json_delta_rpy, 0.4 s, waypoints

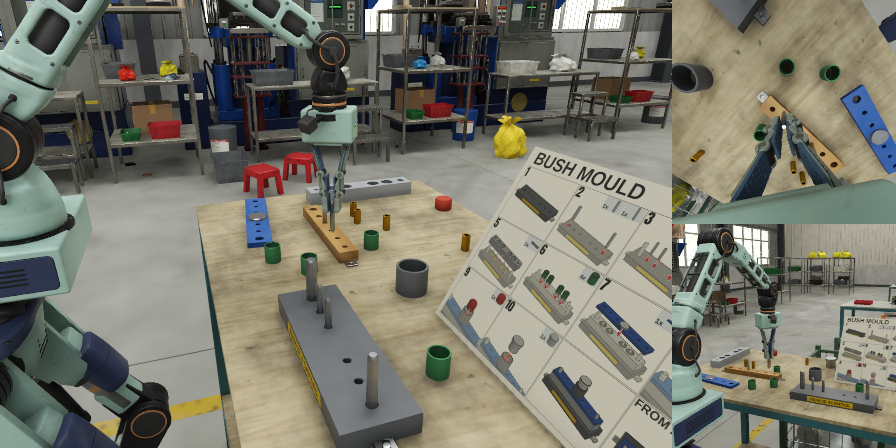R 561 -10 117, 2 1 -100, -86 51 -1, 9. Base. Camera 289 -852 431, 29 88 -38, 95 -32 -1

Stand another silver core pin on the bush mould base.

{"arm": {"position": {"x": -38.1, "y": -138.9, "z": 18.6}, "rotation": {"roll": -0.2, "pitch": 0.6, "yaw": 0.0}, "grip": 0.00}, "base": {"forward": 0.0, "left": -0.1, "turn_left": 0.0}}
